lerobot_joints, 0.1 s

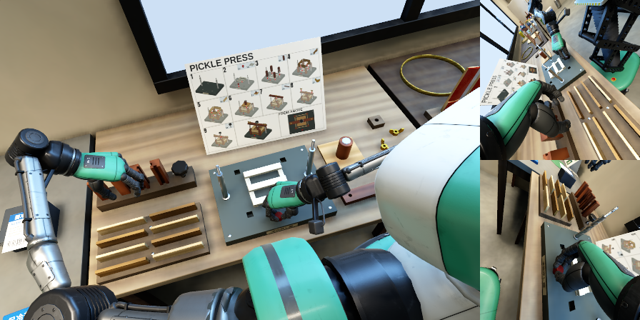R joints 71 23 -98 117 38 -56 45, 316 114 49, 0 0 -100, 50 86 0, 6, tips 12 40 121, 24 56 123, 3 66 127, -10 40 58, -21 39 53. L joints 49 72 -31 71 110 -105 -93, 418 475 199, 0 1 -100, 2 100 1, 41, tips 15 -19 125, 24 -75 125, 7 -75 125, -10 -40 66, -21 -39 59. Torso joints 305. Base. Camera -9 238 796, 58 -7 -81, -25 -96 -10
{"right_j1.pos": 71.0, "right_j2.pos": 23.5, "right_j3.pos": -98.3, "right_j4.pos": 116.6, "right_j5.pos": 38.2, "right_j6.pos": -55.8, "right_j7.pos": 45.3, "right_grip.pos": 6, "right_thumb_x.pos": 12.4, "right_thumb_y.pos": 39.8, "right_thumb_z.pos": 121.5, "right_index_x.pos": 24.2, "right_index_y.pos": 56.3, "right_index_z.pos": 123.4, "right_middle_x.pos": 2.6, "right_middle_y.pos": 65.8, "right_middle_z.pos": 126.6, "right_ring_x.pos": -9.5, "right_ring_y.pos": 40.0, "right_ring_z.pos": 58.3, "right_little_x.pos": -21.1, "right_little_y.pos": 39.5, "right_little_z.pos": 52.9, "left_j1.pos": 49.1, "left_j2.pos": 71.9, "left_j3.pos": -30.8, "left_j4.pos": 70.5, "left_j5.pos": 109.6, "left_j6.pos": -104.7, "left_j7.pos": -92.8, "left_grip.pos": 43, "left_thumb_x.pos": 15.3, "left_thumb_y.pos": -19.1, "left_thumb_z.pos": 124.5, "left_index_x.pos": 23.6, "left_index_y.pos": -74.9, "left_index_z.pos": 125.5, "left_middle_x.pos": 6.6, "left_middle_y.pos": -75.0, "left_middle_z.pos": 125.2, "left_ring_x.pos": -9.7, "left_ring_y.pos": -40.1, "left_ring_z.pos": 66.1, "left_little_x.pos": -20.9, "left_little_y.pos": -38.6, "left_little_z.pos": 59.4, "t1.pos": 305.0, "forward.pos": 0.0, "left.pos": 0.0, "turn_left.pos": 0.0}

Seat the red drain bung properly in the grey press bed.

{"right_j1.pos": 70.9, "right_j2.pos": 23.4, "right_j3.pos": -98.4, "right_j4.pos": 116.0, "right_j5.pos": 37.8, "right_j6.pos": -55.6, "right_j7.pos": 45.1, "right_grip.pos": 0, "right_thumb_x.pos": 21.5, "right_thumb_y.pos": 74.5, "right_thumb_z.pos": 100.6, "right_index_x.pos": 19.9, "right_index_y.pos": 41.0, "right_index_z.pos": 116.3, "right_middle_x.pos": 4.6, "right_middle_y.pos": 34.2, "right_middle_z.pos": 107.8, "right_ring_x.pos": -10.5, "right_ring_y.pos": 41.5, "right_ring_z.pos": 56.5, "right_little_x.pos": -21.3, "right_little_y.pos": 41.0, "right_little_z.pos": 51.3, "left_j1.pos": 49.4, "left_j2.pos": 71.6, "left_j3.pos": -30.9, "left_j4.pos": 70.1, "left_j5.pos": 109.3, "left_j6.pos": -104.9, "left_j7.pos": -92.9, "left_grip.pos": 42, "left_thumb_x.pos": 15.3, "left_thumb_y.pos": -19.8, "left_thumb_z.pos": 124.4, "left_index_x.pos": 23.7, "left_index_y.pos": -74.2, "left_index_z.pos": 125.6, "left_middle_x.pos": 6.3, "left_middle_y.pos": -74.2, "left_middle_z.pos": 125.2, "left_ring_x.pos": -10.3, "left_ring_y.pos": -40.1, "left_ring_z.pos": 66.1, "left_little_x.pos": -20.6, "left_little_y.pos": -38.6, "left_little_z.pos": 59.4, "t1.pos": 304.9, "forward.pos": 0.2, "left.pos": 0.0, "turn_left.pos": 0.0}
